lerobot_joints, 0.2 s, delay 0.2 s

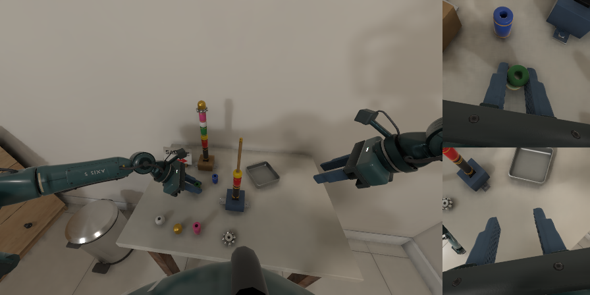R joints 58 74 -51 127 -89 65 -6, 417 -211 197, 34 48 -81, 82 -57 0, 43. L joints 61 57 -87 102 -79 36 -46, 461 137 21, 19 -68 -71, -96 -27 -1, 22. Torso joints 314. Base. Camera 114 10 511, 76 9 -65, 12 -99 0
{"right_j1.pos": 58.4, "right_j2.pos": 74.3, "right_j3.pos": -51.4, "right_j4.pos": 127.1, "right_j5.pos": -88.6, "right_j6.pos": 65.2, "right_j7.pos": -5.8, "right_grip.pos": 39, "left_j1.pos": 61.5, "left_j2.pos": 56.6, "left_j3.pos": -86.6, "left_j4.pos": 102.1, "left_j5.pos": -78.7, "left_j6.pos": 36.2, "left_j7.pos": -46.1, "left_grip.pos": 20, "t1.pos": 313.5, "forward.pos": 0.0, "left.pos": 0.0, "turn_left.pos": 0.0}

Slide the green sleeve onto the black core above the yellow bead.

{"right_j1.pos": 58.4, "right_j2.pos": 74.2, "right_j3.pos": -51.4, "right_j4.pos": 127.1, "right_j5.pos": -88.7, "right_j6.pos": 65.3, "right_j7.pos": -5.6, "right_grip.pos": 39, "left_j1.pos": 65.0, "left_j2.pos": 58.4, "left_j3.pos": -85.7, "left_j4.pos": 106.2, "left_j5.pos": -79.9, "left_j6.pos": 38.8, "left_j7.pos": -40.9, "left_grip.pos": 0, "t1.pos": 313.6, "forward.pos": -0.1, "left.pos": -0.1, "turn_left.pos": 0.0}
